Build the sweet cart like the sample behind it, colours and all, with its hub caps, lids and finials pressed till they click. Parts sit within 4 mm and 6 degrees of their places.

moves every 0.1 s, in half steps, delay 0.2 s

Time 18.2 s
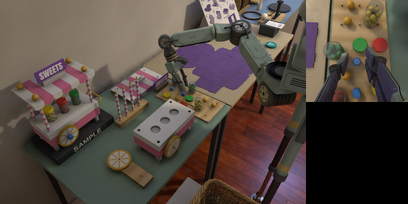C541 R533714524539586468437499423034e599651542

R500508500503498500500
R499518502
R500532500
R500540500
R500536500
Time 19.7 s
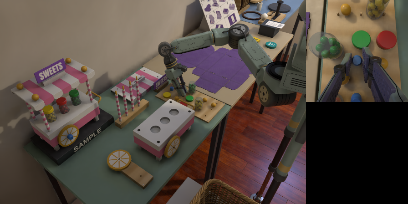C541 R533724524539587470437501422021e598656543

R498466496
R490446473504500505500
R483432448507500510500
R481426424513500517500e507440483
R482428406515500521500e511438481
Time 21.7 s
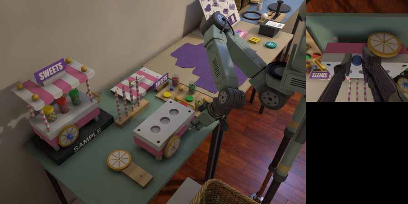C541 R536699432455581538437501422021e552623491

R469570448527500532500e436558350
R453570466523500529500
R449556485516498522500
R459532502509498511500
R474512508
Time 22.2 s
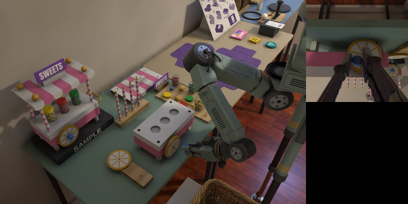C541 R528717419435554554436500423021e537638456

R488504506500500500500
R496500502
hold
hold
R498500503
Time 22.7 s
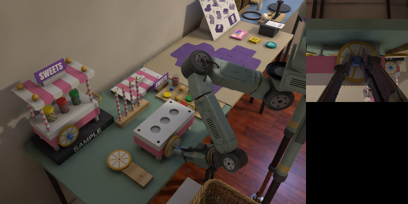C541 R523720420433550555437500422021e536639456

R494500505502502501500
R491500506
R491502506
R491500509
R491500509
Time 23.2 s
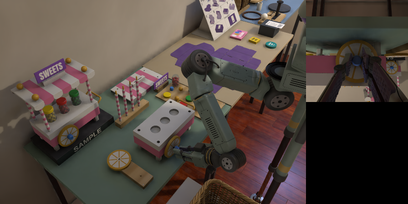C541 R521720421433549556436500423021e536639457

R490500507
R490500507
hold
hold
R499500502499500502513
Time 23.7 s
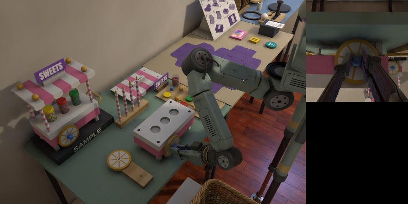C541 R519720423433549556436500423021e537638459

hold
R499500502500500500500
hold
R501498498
R509494491
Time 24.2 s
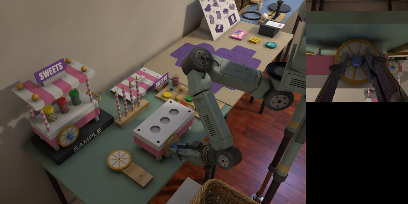C541 R519720423433549555436500423034e537638459

R518488486500500500540
R521486478502498497540
R520490472504496491540
R514498461509486477540
R507504453515476462540
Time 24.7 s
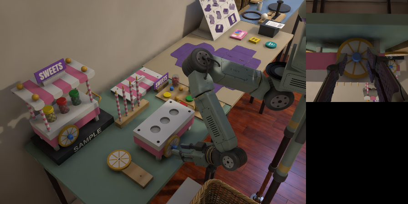C541 R523717418434551555438503422047e537637456

R504500454522464449540
R503494462524456443540
R499482477527450443538
R496472492527446446500e507488555
R490462507526442447500e501508577
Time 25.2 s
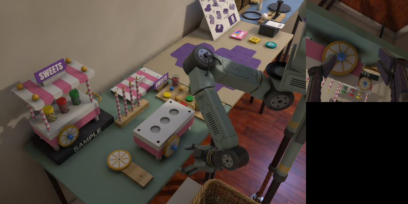C541 R524716408444569546478541412091e538634458

R484456525526440450500e507506589
R474454546525438452500e523492598
R465454559524436456500e534488603
R458472561517448466500
R455492559513460475500
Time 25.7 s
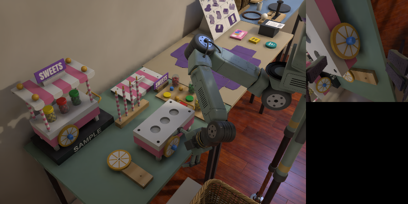C541 R519704416456583535548555432111e543633483

R465510541508476486500
R480518520
R493514507
R498504503500500500500
R500500500
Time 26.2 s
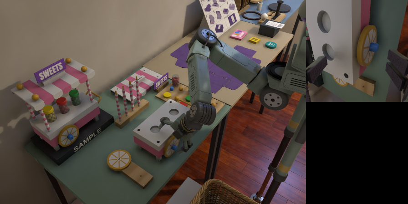C541 R511705426460586532567551446111e546636494

hold
R498502499
R494512505
R489524509500502500500
R486530512
